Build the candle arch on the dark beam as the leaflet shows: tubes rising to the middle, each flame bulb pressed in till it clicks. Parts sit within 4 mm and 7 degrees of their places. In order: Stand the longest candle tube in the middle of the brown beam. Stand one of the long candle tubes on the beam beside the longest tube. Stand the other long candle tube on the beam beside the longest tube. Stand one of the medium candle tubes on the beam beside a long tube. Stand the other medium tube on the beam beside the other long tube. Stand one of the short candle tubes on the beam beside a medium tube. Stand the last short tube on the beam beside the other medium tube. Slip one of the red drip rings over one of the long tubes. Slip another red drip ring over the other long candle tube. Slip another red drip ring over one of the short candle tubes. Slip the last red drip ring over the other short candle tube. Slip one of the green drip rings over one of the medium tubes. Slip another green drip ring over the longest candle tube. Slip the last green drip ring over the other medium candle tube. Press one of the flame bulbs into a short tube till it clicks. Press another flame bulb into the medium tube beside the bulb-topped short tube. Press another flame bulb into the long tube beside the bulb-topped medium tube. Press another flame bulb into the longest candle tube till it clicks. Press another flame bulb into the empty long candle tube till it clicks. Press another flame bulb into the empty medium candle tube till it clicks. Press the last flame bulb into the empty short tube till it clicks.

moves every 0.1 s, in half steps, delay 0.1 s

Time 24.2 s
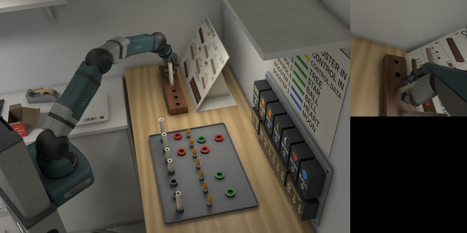C539 R475762653492599489557514581019t515530624i524564625m506564625e416685563

hold
R500496500t500496500i500504500m500504500
R500480500
R500460500
R500432500
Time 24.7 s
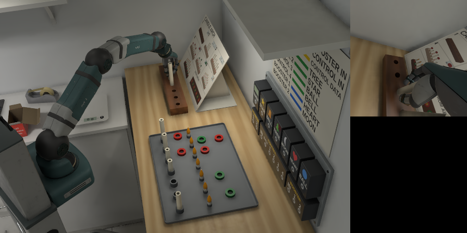C539 R475759653492599489557514581026t515526624i524568625m506568625e416684563

R500412498
R499414494
R498430484
R499444460500504500500
R496454433502506500500
